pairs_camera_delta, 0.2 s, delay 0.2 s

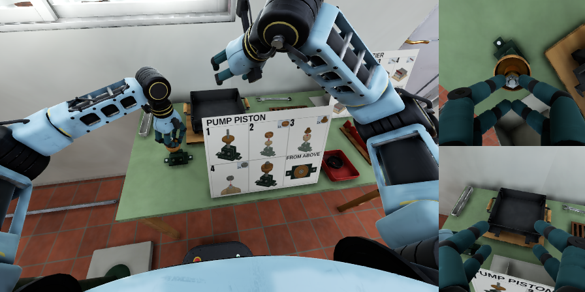R 32 -197 407, -26 -12 96, 93 -28 22, 57, tips 19 -37 131, 19 37 131, -19 37 131, -19 -37 131. L -163 -20 556, 0 60 80, 51 -69 51, 14, tips 19 15 131, 19 -15 130, -19 -7 128, -19 7 128. Base. Camera 1377, 0 -60 -80

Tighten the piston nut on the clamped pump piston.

R: position x=+0 y=+0 z=+0 grip=+1 thumb thumb_x=+0 thumb_y=+0 thumb_z=+0 index index_x=+0 index_y=+0 index_z=+0 middle middle_x=+0 middle_y=+0 middle_z=+0 ring ring_x=+0 ring_y=-1 ring_z=+0 | L: position x=-1 y=+1 z=-2 rotation rx=-0.6 ry=+4.2 rz=+5.6 grip=+9 thumb thumb_x=+0 thumb_y=+5 thumb_z=+0 index index_x=+0 index_y=-4 index_z=+0 middle middle_x=+0 middle_y=-4 middle_z=+0 ring ring_x=+0 ring_y=+5 ring_z=+0 | base forward=+0 left=+0 turn_left=+0.0
